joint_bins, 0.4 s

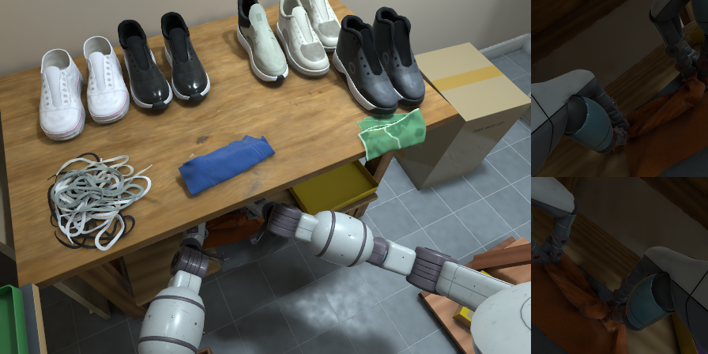R joints 81 7 -50 88 -5 -66 47, 901 129 407, 27 4 -96, 95 13 27, 0, tips 21 46 154, 33 62 155, 6 59 154. L joints 80 51 -51 92 27 -26 36, 920 292 392, 39 -11 -92, -88 26 -40, 0, tips 22 -47 154, 31 -64 155, 6 -61 153. Torso joints 90. Base. Camera 342 345 1495, 50 -25 -83, -43 -90 1

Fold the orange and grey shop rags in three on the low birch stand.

124 133 128 135 120 134 131 0 128 128 128 128 128 128 128 128 128 128 128 128 128 128 128 128 0 128 128 128 128 128 128 128 128 128 128 128 128 128
